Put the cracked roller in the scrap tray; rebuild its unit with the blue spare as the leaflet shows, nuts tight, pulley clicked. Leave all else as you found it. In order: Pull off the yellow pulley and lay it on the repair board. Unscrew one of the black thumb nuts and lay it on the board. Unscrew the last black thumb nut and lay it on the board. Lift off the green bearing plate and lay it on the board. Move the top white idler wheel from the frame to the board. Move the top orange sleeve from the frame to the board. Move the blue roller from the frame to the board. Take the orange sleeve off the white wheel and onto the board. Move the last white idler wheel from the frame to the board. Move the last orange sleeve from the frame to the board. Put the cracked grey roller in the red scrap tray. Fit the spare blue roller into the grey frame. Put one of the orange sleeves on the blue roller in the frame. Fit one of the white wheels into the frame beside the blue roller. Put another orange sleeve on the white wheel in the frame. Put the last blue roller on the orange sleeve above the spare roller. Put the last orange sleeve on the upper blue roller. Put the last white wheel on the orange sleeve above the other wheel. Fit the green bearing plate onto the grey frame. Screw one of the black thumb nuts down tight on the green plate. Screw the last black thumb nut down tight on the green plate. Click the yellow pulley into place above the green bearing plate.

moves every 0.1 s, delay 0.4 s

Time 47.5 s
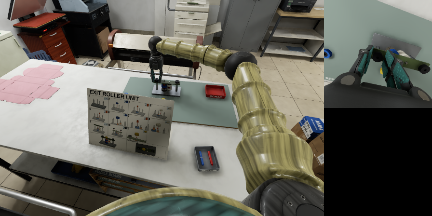C546 R490654465500600500597500474035e574582379 E476546

R500499500500551500500
R499499499500551499500
R499499499500552499500e499503500
R499500499500540500500
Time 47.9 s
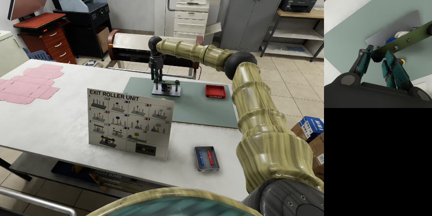C546 R490654465500600500550500413035e574582379 E476546

R500500500500519500500
R500499500
hold
hold
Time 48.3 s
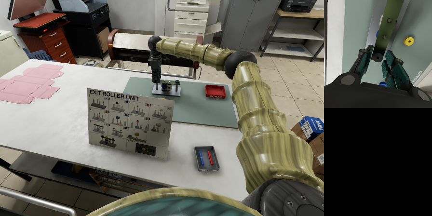C546 R490653465500600500477500403035e574581380 E476546

R500499499500500500465
hold
R500500500
hold
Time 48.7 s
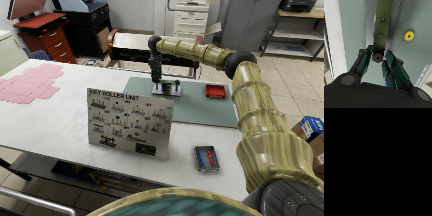C546 R490653465500600500468500405035e573582380 E476546

R500500500500488500500
R500500500500467500500
R500500499500453500500
R500500499500449500500
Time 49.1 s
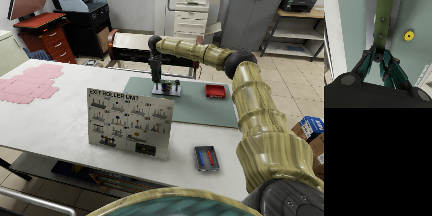C546 R490653465500600500468500405022e574582380 E476546

R500500499500449500500
R500500499500448500500
R500500499500448500500e500504500
R500500499500449500500
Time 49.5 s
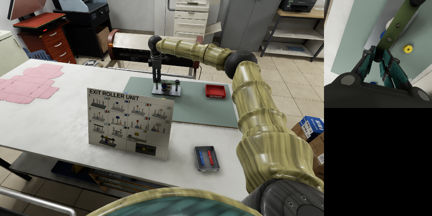C546 R490653465500600500519500402022e574581379 E476546

R500500499500449500500
R500500499500448500500
R500499499500448500500
R500499499500448500500e501503500
